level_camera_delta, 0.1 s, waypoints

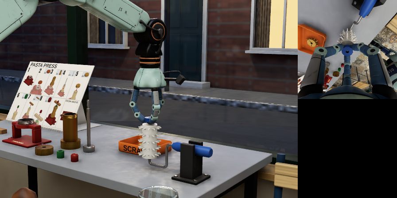R 4 247 1256, 0 100 1, -63 1 -78, 23, tips 0 -20 146, 17 10 146, -17 9 146. Base. Camera 403, 0 15 99, 100 0 0

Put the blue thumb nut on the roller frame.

R500499500500489500486t500501500i498499500m501499500 B500500500
